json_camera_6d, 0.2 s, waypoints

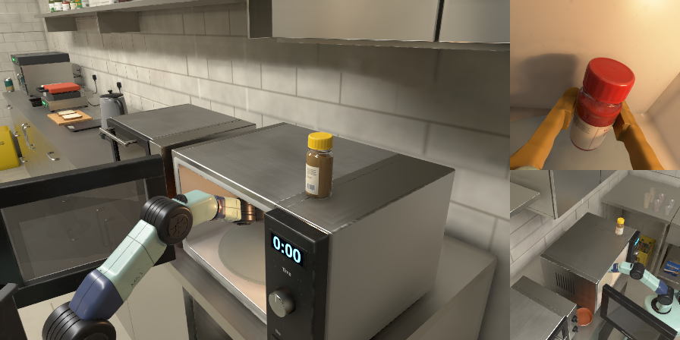R 169 104 932, 87 7 49, 45 32 -83, 38. Camera 1468, -3 -93 -37
{"arm": {"position": [0.169, 0.104, 0.932], "rotation": [0.214, -0.944, -0.250, 0.450, 0.323, -0.833], "gripper": 0.038}}

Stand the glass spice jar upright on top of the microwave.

{"arm": {"position": [0.155, 0.107, 0.926], "rotation": [0.215, -0.944, -0.252, 0.442, 0.324, -0.836], "gripper": 0.001}}
